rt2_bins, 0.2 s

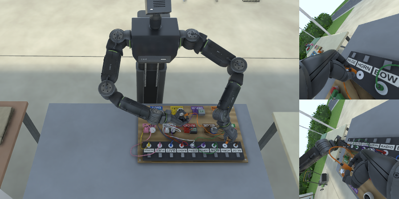R 454 173 234, -64 76 -3, 63 51 -59, 3, tips 15 27 90, 15 48 92, 5 37 56, -8 35 50, -19 34 45. L 555 420 96, 2 -3 -100, -53 -85 1, 2, tips 12 -28 105, 13 -49 106, 6 -38 55, -9 -36 49, -18 -34 45. Base. Camera 1261 -97 1436, -61 4 -79, 4 100 3

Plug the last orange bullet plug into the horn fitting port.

0 128 128 128 128 128 128 255 128 128 128 128 128 128 128 128 128 128 128 128 128 128 128 128 127 120 130 125 128 255 128 128 128 128 128 128 128 128 128 128 128 128 128 128 128 128 128 128
